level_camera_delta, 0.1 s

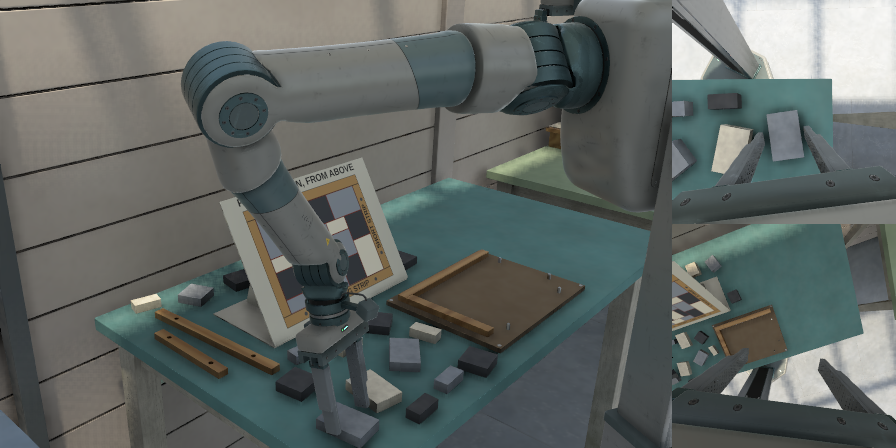R 494 269 1554, 0 100 0, 94 0 35, 128. L 25 717 956, 17 98 -12, -56 0 -83, 73. Base. Camera 1628, 0 38 93, 100 -1 0

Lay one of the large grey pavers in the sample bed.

R500500500500500500500 L501508500500500500500 B500500500
